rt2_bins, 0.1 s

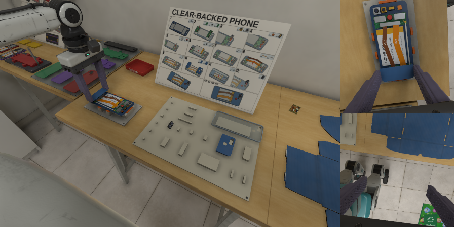R 279 -304 1199, 0 0 -100, 0 -100 0, 128. L 442 504 902, 0 0 -100, -100 -1 0, 69. Base. Head 28 46. Camera 141 38 1287, 61 33 -72, 47 -88 0

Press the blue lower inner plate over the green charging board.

0 128 128 128 128 128 128 0 128 128 126 128 128 128 137 128 128 128 128 128
